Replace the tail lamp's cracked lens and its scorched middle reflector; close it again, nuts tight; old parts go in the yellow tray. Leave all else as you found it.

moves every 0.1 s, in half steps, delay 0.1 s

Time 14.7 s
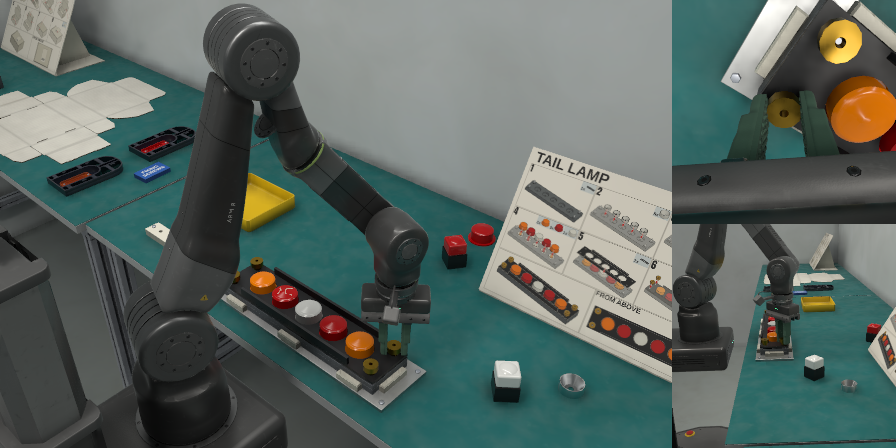C533 R522713470500600500400500507024e473577464

R500498500500406500500
R498498501499388498500
R498498501499388498500
R498498501500388500500
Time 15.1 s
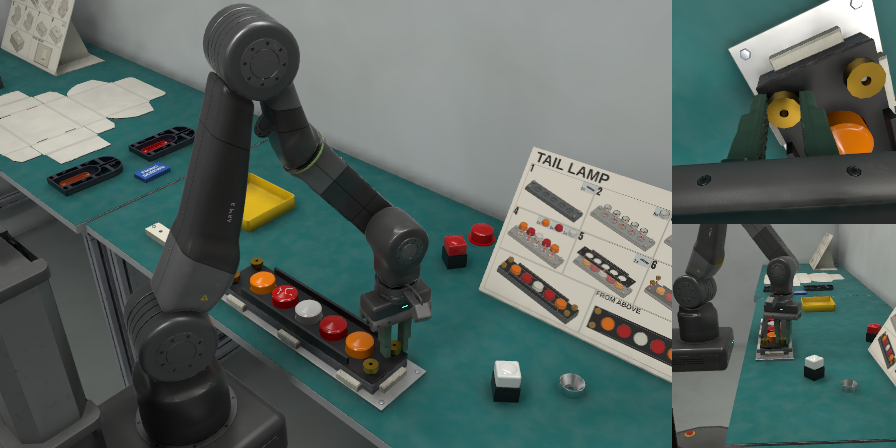C533 R522713470500600500416500445024e473577464

R498498501500388500500
R498498501500388500500
R498498501500388500500
R498498501502388499500
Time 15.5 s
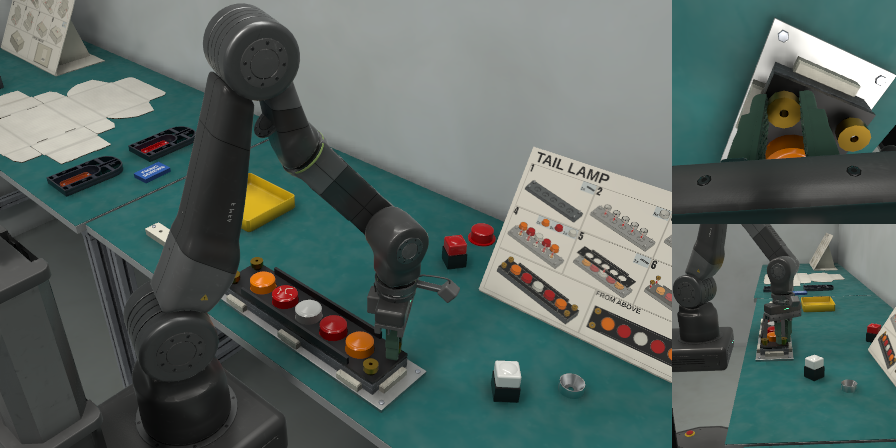C533 R522713470500600500484500401024e473577464

R498498501502388499500
R498498501500386500500
R498498501500386500500
R498498501500388500500
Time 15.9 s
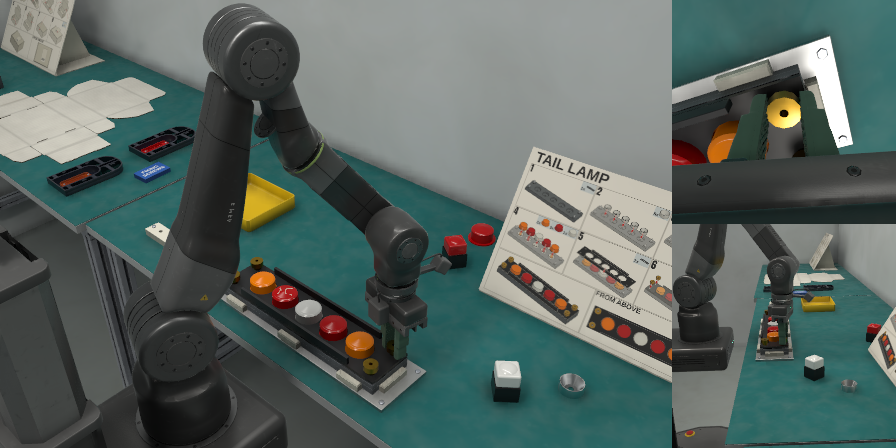C533 R522713470500600500570500429024e473577464

R498498501500388500500
R498498501502388499500
R500498500502388499500
R500498500500388500500
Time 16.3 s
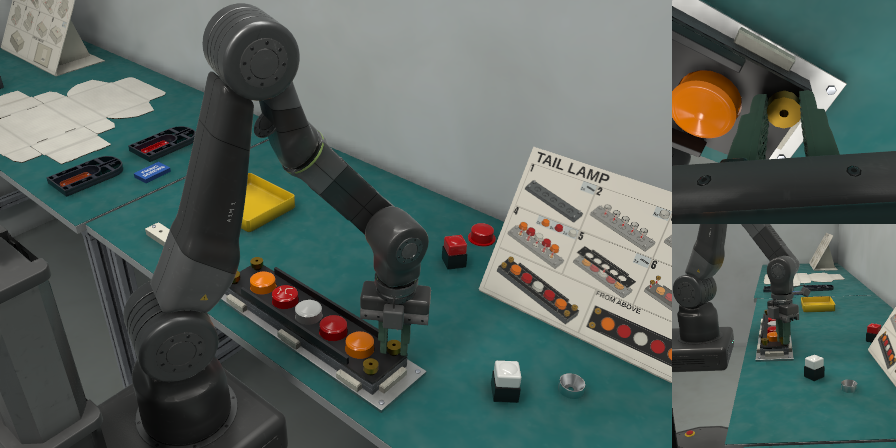C533 R522713470500600500600500504024e473577464

R500498500500388500500
R500498500500386500500
R500498500500386500500
R500498500500388500500
